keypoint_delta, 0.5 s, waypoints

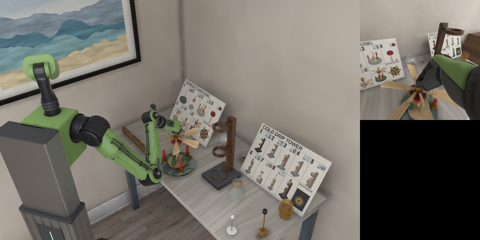R -71 1059 1493, 5 85 53, 100 -1 -8, 0, tips 15 41 125, 17 51 126, 6 44 68, -10 41 61. Base. Camera 2052, -2 55 83, 100 4 0

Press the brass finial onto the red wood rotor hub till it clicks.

R501512502495500498504500498t501509498i501490497m500500502r500500501
